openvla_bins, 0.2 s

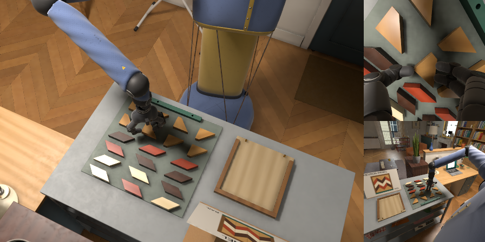R -158 37 1537, -2 49 87, 94 -29 19, 44, tips 0 -34 159, 15 33 160, -15 33 160. Camera 1411, 2 -48 -88

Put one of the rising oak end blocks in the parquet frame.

138 127 113 129 124 121 49 128 130 127 128 125 128 128 125 127
